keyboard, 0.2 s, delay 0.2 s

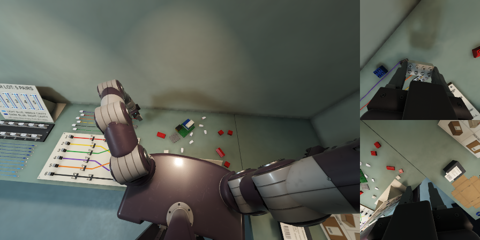R 468 522 90, 1 100 0, 75 -1 -66, 42. L -320 849 525, 10 99 7, 53 1 -85, 62. Base. Head 12 60. Camera 926, 0 87 50, 100 0 0

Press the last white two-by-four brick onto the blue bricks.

L> d40 r2 s3 e8 x10
